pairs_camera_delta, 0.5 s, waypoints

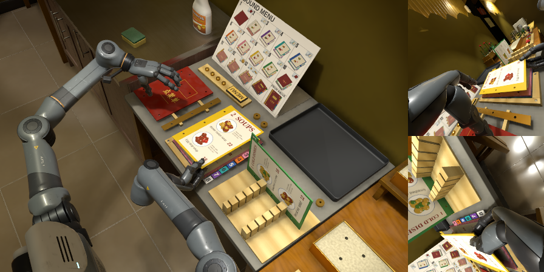R -7 91 1157, 63 -70 33, 29 61 74, 0, tips 17 39 123, 24 53 123, 6 52 124, -13 51 120. L -146 -164 1261, 49 60 63, -85 16 50, 96, tips 17 13 122, 29 -106 123, 6 -107 125, -18 -107 121. Base. Camera 1042, -1 -61 -79

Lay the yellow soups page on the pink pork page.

R: position x=+2 y=+2 z=+3 rotation rx=-3.9 ry=-0.9 rz=+1.9 thumb thumb_x=+7 thumb_y=+37 thumb_z=-21 index index_x=-2 index_y=-20 index_z=-11 middle middle_x=+0 middle_y=-11 middle_z=-5 ring ring_x=+0 ring_y=-2 ring_z=-1 | L: position x=+0 y=+1 z=+0 rotation rx=-0.4 ry=+0.6 rz=-0.1 thumb thumb_x=+0 thumb_y=+0 thumb_z=+0 | base forward=+0 left=+0 turn_left=+0.0
